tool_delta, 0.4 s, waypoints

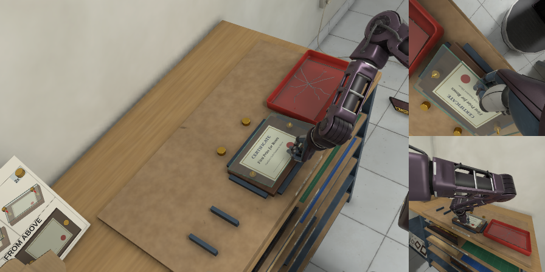R 95 995 756, -78 32 54, 27 95 -18, 0, tips 20 63 85, 20 72 105, 6 72 106, -8 34 56, -18 33 51. Base. Camera 1089, -12 77 63, 99 15 0

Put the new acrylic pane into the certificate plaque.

R499509503500500501500t501508491i499492500m500494500r500500499l500500499 B500501500
